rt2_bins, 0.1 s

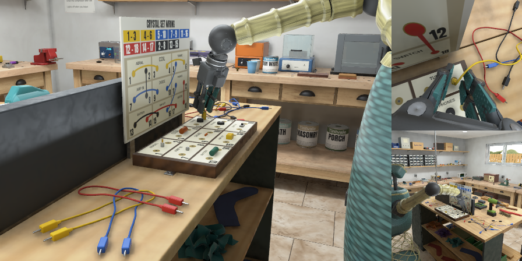R 763 -315 958, 35 -9 -93, -33 -94 -4, 24. Base. Camera 52 684 1219, 57 -77 -27, -80 -60 2

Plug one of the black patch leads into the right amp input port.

0 123 130 136 126 132 127 200 128 128 128
